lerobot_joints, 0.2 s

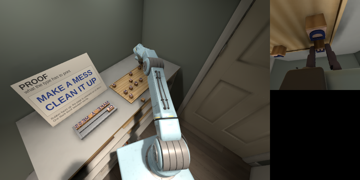R joints 14 69 13 41 -54 68 -136, 800 -193 38, 22 -35 -91, 85 53 0, 25. Torso joints 460. Head -18 49. Camera 14 160 645, 63 -21 -75, -31 -95 0
{"j1.pos": 14.1, "j2.pos": 68.8, "j3.pos": 12.8, "j4.pos": 41.4, "j5.pos": -54.3, "j6.pos": 67.6, "j7.pos": -135.8, "grip.pos": 34, "t1.pos": 460.2, "pan.pos": -18.3, "tilt.pos": 48.8}

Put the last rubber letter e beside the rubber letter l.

{"j1.pos": 14.0, "j2.pos": 67.7, "j3.pos": 12.7, "j4.pos": 40.6, "j5.pos": -54.2, "j6.pos": 69.6, "j7.pos": -137.5, "grip.pos": 0, "t1.pos": 460.3, "pan.pos": -18.3, "tilt.pos": 48.8}
